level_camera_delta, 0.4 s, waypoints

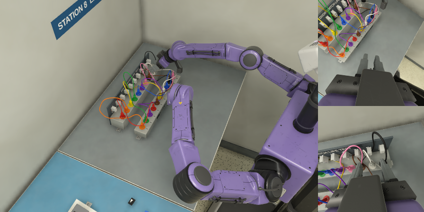R -26 1031 1153, -61 74 28, 42 0 91, 54. L 78 920 802, 0 82 58, 100 0 0, 21. Base. Camera 1149, 0 76 65, 100 0 0

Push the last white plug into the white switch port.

R500428500500500500517 L500500500 B500500500
